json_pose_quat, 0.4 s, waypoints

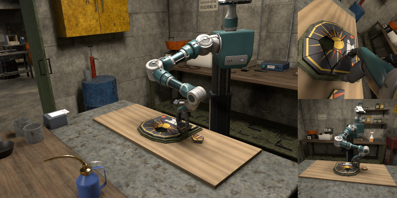R 341 -343 70, 0 0 -100, -94 -35 0, 63, tips 15 8 125, 24 88 125, 7 84 125, -10 43 56, -22 41 51. Base. Camera 1536 -539 636, -95 2 -32, 4 100 -6
{"arm": {"position": [0.341, -0.343, 0.070], "rotation": [0.001, 0.820, -0.572, -0.002], "gripper": 0.063, "thumb": [0.015, 0.008, 0.125], "index": [0.024, 0.088, 0.125], "middle": [0.007, 0.084, 0.125], "ring": [-0.010, 0.043, 0.056], "little": [-0.022, 0.041, 0.051]}, "base": [0.000, 0.000, 0.000]}

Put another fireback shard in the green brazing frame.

{"arm": {"position": [0.341, -0.342, 0.064], "rotation": [-0.003, 0.818, -0.575, 0.001], "gripper": 0.048, "thumb": [0.018, 0.046, 0.117], "index": [0.023, 0.066, 0.124], "middle": [0.006, 0.066, 0.121], "ring": [-0.010, 0.043, 0.055], "little": [-0.021, 0.041, 0.051]}}
